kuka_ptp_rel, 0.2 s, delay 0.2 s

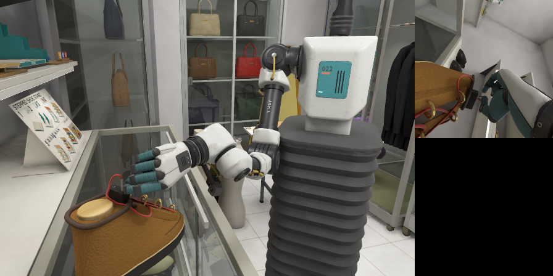R joints 25 -2 90 -41 -36 -40, 639 -326 200, 51 -83 -22, 86 49 16, 1, tips 14 35 106, 19 57 110, 7 45 63, -10 43 56, -22 42 51. Torso joints 407. Base. Camera 998 20 446, -86 -41 -31, -43 90 0

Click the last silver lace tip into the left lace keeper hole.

PTP_REL {A1 -0.30, A2 -0.53, A3 0.60, A4 -0.25, A5 -0.21, A6 -0.35}
GRIP(5.9)
SET_thumb({thumb_x 1.0, thumb_y 0.1, thumb_z 0.0})
SET_index({index_x -0.2, index_y -0.5, index_z -1.1})
SET_middle({middle_x -0.5, middle_y 0.0, middle_z 2.0})
SET_ring({ring_x 0.1, ring_y 1.0, ring_z 2.2})
SET_little({little_x 0.2, little_y -0.7, little_z 1.1})
